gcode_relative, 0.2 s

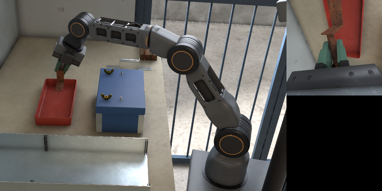R 664 -73 976, 43 -6 -90, -89 -21 -41, 14. Base. Camera 212 1094 1648, 12 -84 -53, -98 -18 6

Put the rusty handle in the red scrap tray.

G91 G1 X13.4 Y1.7 Z-14.8 A0.0 B0.0 C0.0 S1.0
